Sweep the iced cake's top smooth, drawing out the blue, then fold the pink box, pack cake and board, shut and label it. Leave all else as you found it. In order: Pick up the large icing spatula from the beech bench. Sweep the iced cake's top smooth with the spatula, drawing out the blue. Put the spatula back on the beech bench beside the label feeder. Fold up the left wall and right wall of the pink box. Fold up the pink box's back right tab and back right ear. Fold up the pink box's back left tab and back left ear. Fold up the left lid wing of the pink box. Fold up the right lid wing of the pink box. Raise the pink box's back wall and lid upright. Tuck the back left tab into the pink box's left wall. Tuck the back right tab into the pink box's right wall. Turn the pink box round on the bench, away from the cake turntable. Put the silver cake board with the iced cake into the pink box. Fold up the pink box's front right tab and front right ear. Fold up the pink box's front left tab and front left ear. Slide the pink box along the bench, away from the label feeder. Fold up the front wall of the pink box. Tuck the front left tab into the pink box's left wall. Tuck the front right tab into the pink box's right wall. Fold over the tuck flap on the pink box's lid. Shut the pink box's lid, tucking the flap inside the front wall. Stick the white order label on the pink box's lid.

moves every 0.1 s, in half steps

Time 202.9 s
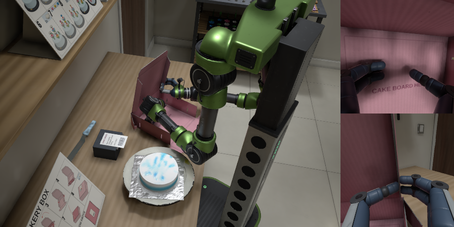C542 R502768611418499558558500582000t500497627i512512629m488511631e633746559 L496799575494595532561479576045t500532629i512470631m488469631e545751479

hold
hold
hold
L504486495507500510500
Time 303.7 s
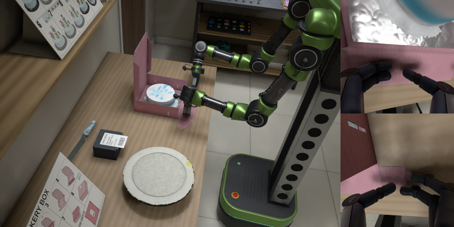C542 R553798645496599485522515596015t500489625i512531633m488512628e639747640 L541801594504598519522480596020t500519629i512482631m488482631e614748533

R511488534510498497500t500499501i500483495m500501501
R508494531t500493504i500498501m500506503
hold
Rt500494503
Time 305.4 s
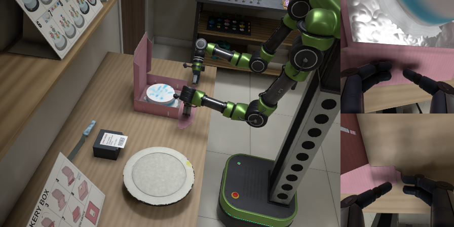C542 R554798650498600491522509597019t500481629i512517630m488517631e639747641 L541801594504598519522480596020t500519629i512482630m488482630e614748533

R501532504
R500528500 Lm500492506
R498518494
R496510486
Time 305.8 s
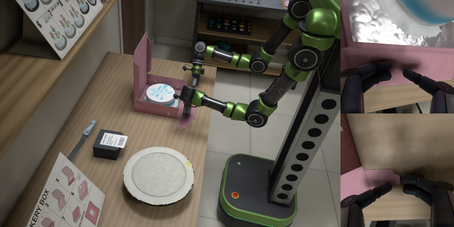C542 R554802650499600496522504597018t500483628i512517630m488517631e639747640 L541801594504598519522480596020t500519629i512482630m488482630e614748533

R498508484 Li500492505
R497506482t500497502
R498504486504500499500t500496503
R499504488508500498500t500495503i500499500 Lm500492506
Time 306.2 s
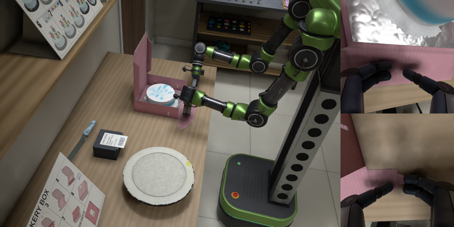C542 R553802648499600497522503597018t500484628i512520631m488517631e639747639 L541801594504598519522480596020t500519629i512482631m488482631e614748533

R499504490512500497500
R499502490517500495500t500494504
R499502490519500495500i500495499
R497502490521500494500t500493504
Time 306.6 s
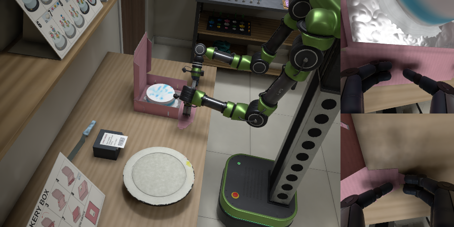C542 R553801648501600506522494597019t500483628i512521632m488517631e639747638 L541801594504598519522480596020t500519629i512482631m488482631e614748533

R499502488521500493500t500493504i500494498
R498502486521500494500i500493498
R497502482517500495500t500492504
R497504482512498497500i500492498
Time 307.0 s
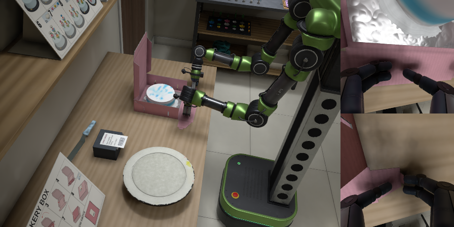C542 R553801646503598517522483596020t500481629i512519630m488517631e639747636 L541801594504598519522480596020t500519629i512482631m488482631e614748533

R497508482503498497500
R496508485496500499500
R496510485484500502500
R498510484476500504500t500493504
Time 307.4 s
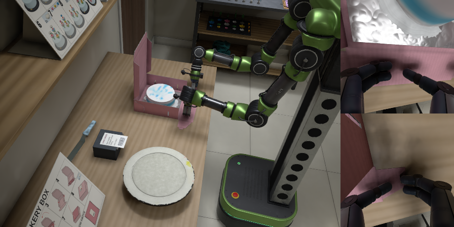C542 R552801644503599513522486597017t500482629i512514630m488517631e638747636 L541801594504598519522480596020t500519629i512482631m488482631e614748533

R499512488474500505500i500499500
R500512492477500506500i500501500
R500510494483500505500t500492504
Ri500503501
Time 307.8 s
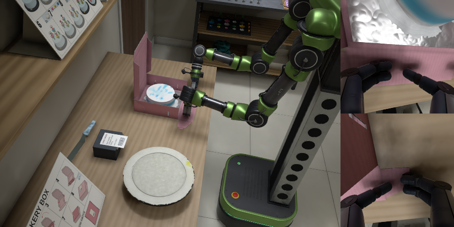C542 R552801642500600501522500598017t500481629i512514629m488517631e639747637 L541801594504598519522480596020t500519629i512482631m488482631e614748533

Ri500503501
Ri500503501
Ri500503501
Ri500503501
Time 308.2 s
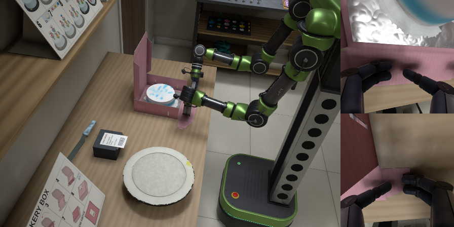C542 R552801642499600499522501598019t500481629i512517630m488517631e639747637 L541801594504598519522480596020t500519629i512482631m488482631e614748533

Ri500503501
hold
Ri500502501
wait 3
Rt500494504 Li500492504
R501508498498500499500i500501502
R502500501490500501500
